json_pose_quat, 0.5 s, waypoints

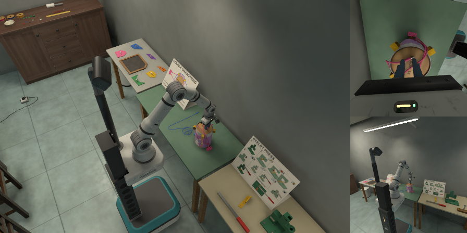R 579 -28 216, 0 0 -100, -97 -23 0, 19. Base. Camera -224 -936 1718, 33 57 -76, 86 -52 -2
{"arm": {"position": [0.579, -0.028, 0.216], "rotation": [0.001, -0.785, 0.620, -0.001], "gripper": 0.019}, "base": [0.000, 0.000, 0.000]}

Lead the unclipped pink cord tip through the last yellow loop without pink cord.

{"arm": {"position": [0.595, -0.016, 0.215], "rotation": [0.001, -0.989, 0.150, 0.000]}}
